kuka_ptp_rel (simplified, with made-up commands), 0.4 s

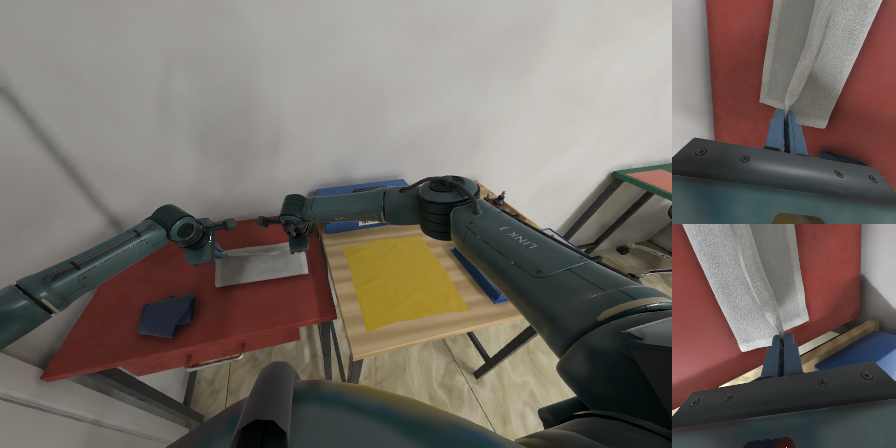R joints 81 8 -104 65 -116 60 -20, 609 -15 887, 42 2 -91, 91 -4 42, 4. L joints 64 37 -73 78 56 -64 129, 616 212 890, 41 -6 -91, -91 4 -42, 4. Torso joints 445. Base. Camera 112 -19 1381, 74 -17 -65, -22 -98 0

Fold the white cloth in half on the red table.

R: PTP_REL {A1 -6.48, A2 -6.53, A3 -3.89, A4 -15.98, A5 -12.36, A6 -12.42, A7 3.50}
R: GRIP(0.1)
L: PTP_REL {A1 -3.70, A2 -6.50, A3 -1.74, A4 -13.61, A5 -10.50, A6 17.25, A7 1.52}
L: GRIP(0.0)
